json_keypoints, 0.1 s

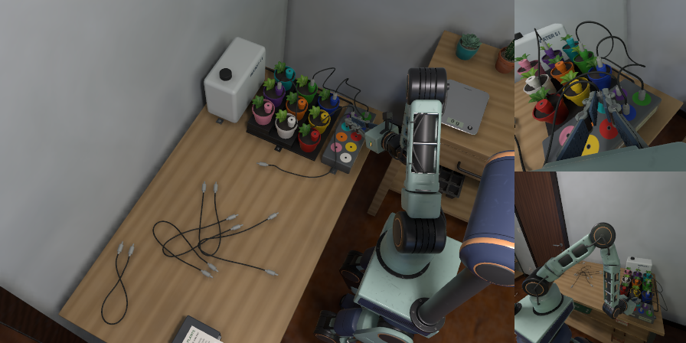R 332 -444 103, 77 -43 -46, -49 -87 0, 12. Base. Camera 179 608 1511, 22 -44 -87, -89 -46 0
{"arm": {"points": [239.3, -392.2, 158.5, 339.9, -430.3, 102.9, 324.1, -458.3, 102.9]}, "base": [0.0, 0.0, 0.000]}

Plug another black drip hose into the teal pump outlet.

{"arm": {"points": [240.6, -392.0, 149.9, 339.0, -435.7, 96.0, 329.0, -453.5, 95.8]}, "base": [0.1, 0.0, 0.000]}
